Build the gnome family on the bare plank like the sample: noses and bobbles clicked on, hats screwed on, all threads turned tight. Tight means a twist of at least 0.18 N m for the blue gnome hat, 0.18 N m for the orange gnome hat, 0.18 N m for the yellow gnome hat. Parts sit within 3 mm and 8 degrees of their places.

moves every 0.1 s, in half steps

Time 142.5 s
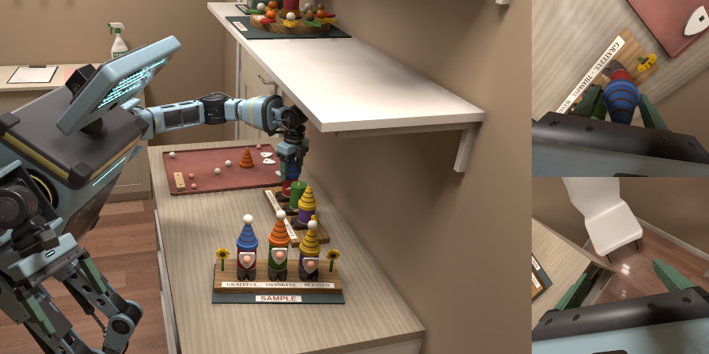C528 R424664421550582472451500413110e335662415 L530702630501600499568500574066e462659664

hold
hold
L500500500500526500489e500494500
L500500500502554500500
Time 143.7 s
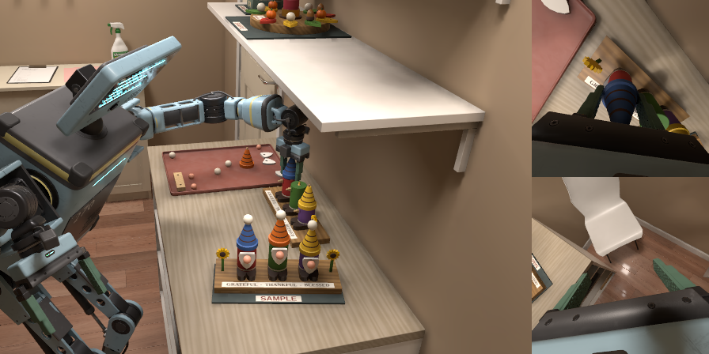C528 R424664421550582472451500413110e335662414 L530702630501600500562499422057e461657664

L502500500500610500500
L502500500500610500500
L500500500500610500500
L500500500500610500500
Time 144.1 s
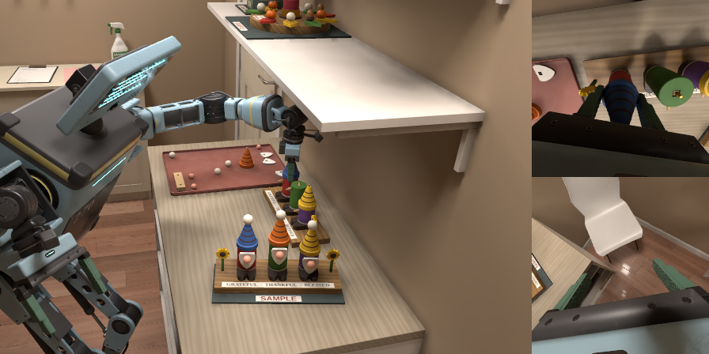C528 R424664421550582472451500413110e335662414 L530702630501600499484499401057e461658664

L500500498502610500500e502494498
L502500498502610500500
L502500498500610498500
L500500498500610498500
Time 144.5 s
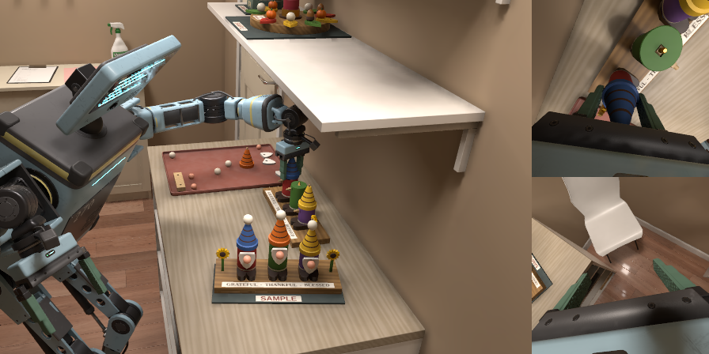C528 R424664421550582472451500413110e335662415 L530702630501600499416500446057e462657664

L500500498502610500500
L500500498502610500500
L500500498500610498500
L500500498500610498500e496494504
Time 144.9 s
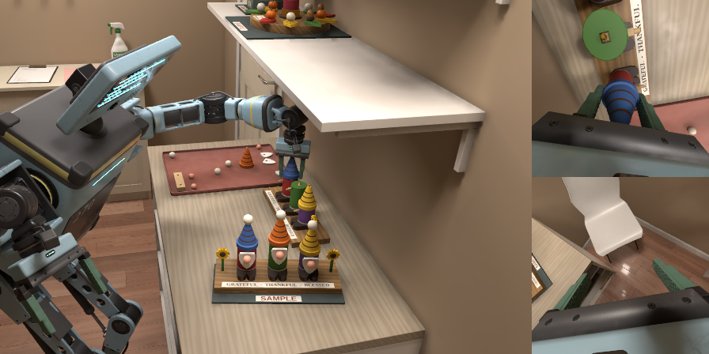C528 R424664421550582472451500413110e335662415 L530702630501600500404501527057e462658664

L500500498500610500500
L500500498500610500500
L500500498500610500500
L498500498500608500500
